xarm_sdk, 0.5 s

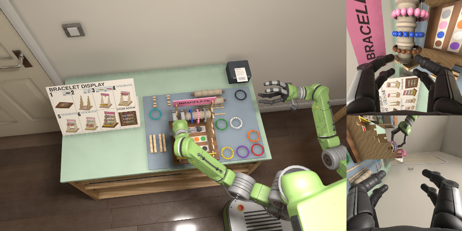R 557 115 293, 12 99 -1, 2 0 100, 78, tips 19 -47 147, 18 47 147, -18 47 147, -18 -47 147. L 498 527 230, 77 0 -64, -64 -1 -77, 43, tips 19 29 146, 18 -29 146, -18 -29 146, -18 29 147. Base. Camera -45 622 1474, 41 -6 -91, -12 -99 1
right.set_servo_cartesian([556.8, 114.7, 293.4, 90.3, -1.2, 173.3])
right.set_gripper_position(528)
right.move_thumb(18.6, -47.3, 146.7)
right.move_index(18.4, 47.0, 146.9)
right.move_middle(-18.4, 46.9, 146.6)
right.move_ring(-18.4, -46.9, 146.5)
left.set_servo_cartesian([497.6, 526.9, 230.0, -129.9, -0.6, -89.8])
left.set_gripper_position(289)
left.move_thumb(18.7, 29.5, 146.2)
left.move_index(18.4, -29.3, 146.3)
left.move_middle(-18.4, -29.2, 146.4)
left.move_ring(-18.4, 29.0, 146.7)
base.move(0.0, 0.0, 0.0)

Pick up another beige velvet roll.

right.set_servo_cartesian([556.4, 114.6, 293.6, 90.3, -1.2, 173.3])
right.set_gripper_position(529)
right.move_thumb(18.6, -47.0, 146.7)
right.move_index(18.4, 47.3, 146.9)
right.move_middle(-18.4, 47.3, 146.6)
right.move_ring(-18.4, -47.3, 146.5)
left.set_servo_cartesian([467.3, 513.5, 270.0, -130.2, 1.4, -92.3])
left.set_gripper_position(315)
left.move_thumb(18.7, 31.5, 146.1)
left.move_index(18.4, -31.4, 146.3)
left.move_middle(-18.4, -31.2, 146.4)
left.move_ring(-18.4, 31.0, 146.8)
